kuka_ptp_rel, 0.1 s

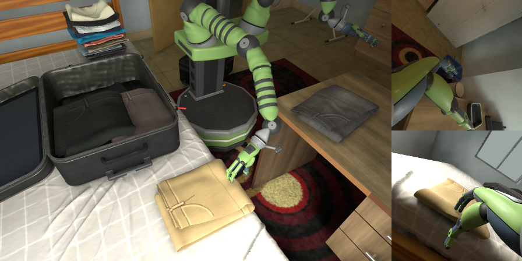R joints -15 98 -61 45 -17 50 112, 810 -385 24, 10 -30 -95, 11 -94 31, 80, tips 15 -7 144, 23 89 144, 6 88 143. L joints -4 26 -37 137 5 -58 104, 602 494 351, 99 -6 -11, -1 -90 43, 118, tips 15 27 141, 23 -110 144, 6 -110 144. Torso joints 378. Camera 1287 -836 935, -63 32 -71, 46 89 0

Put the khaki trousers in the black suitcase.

R: PTP_REL {A1 0.28, A2 0.95, A3 -0.55, A4 -1.21, A5 -0.25, A6 0.86, A7 0.62}
R: GRIP(80.0)
